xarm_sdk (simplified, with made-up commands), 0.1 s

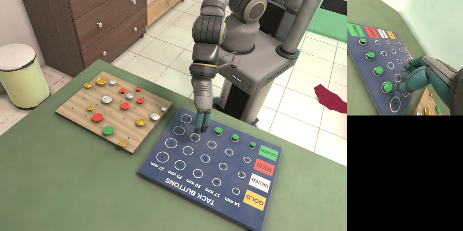R 510 228 55, 2 2 -100, 74 67 3, 34, tips 13 15 106, 20 62 105, 5 62 106. Base. Camera 863 470 553, -48 -45 -75, -74 66 7
arm.set_servo_cartesian([509.6, 228.4, 54.8, 178.2, 0.1, 132.0])
arm.set_gripper_position(362)
arm.move_thumb(13.4, 15.2, 105.8)
arm.move_index(20.2, 62.1, 105.4)
arm.move_middle(5.0, 62.2, 105.6)
base.move(0.0, 0.0, 0.0)

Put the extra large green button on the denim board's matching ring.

arm.set_servo_cartesian([546.0, 199.3, 65.4, 178.2, 0.1, 128.0])
arm.set_gripper_position(360)
arm.move_thumb(12.4, 15.8, 104.9)
arm.move_index(20.2, 62.3, 105.4)
arm.move_middle(4.9, 62.3, 105.6)
base.move(-0.3, 0.1, 0.0)
